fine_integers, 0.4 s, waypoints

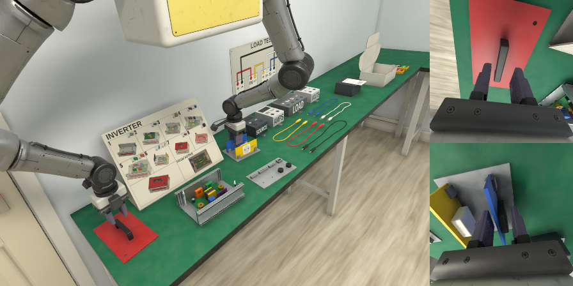R 217 -325 48, 0 0 -100, 99 -17 0, 30. L 164 286 80, -1 0 -100, 7 -100 0, 34. Base. Camera -550 444 694, 66 -55 -52, -68 -72 -10
21674,-32506,4767,23970,20242,-32,2989,16422,28568,8007,-31396,-1077,114,3364,0,0,0

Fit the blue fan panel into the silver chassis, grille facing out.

21635,-32563,4774,23876,20435,-38,0,16418,28534,8036,-31404,-918,112,3364,2,3,-3
